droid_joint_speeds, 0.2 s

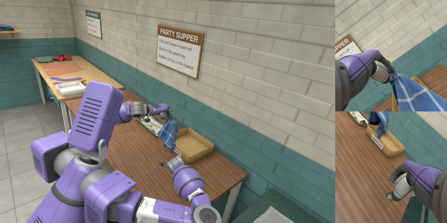R joints 117 70 -85 130 57 -69 59, 488 -212 102, 0 0 -100, 99 12 0, 38, tips 15 21 124, 21 73 125, 4 74 125, -12 74 121. L joints 118 29 -60 105 37 -69 50, 633 -11 345, 56 -23 -80, -74 30 -60, 0, tips 14 -41 124, 23 -53 126, 4 -52 126, -13 -47 121. Torso joints 342. Base. Camera -230 -598 937, 72 51 -46, 60 -79 7

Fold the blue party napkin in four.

[0.00, 0.00, 0.00, 0.00, 0.00, 0.00, 0.00, 0.61, 0.000, 0.000, 0.000, 0.000, 0.000, 0.000, 0.000, 0.000, 0.000, 0.000, 0.000, 0.000, 0.07, 0.02, 0.14, -0.29, 0.13, 0.40, -0.32, 1.00, 0.000, 0.000, 0.000, 0.000, 0.000, 0.000, 0.000, 0.000, 0.000, 0.000, 0.000, 0.000, 0.000, 0.000, 0.000, 0.00]
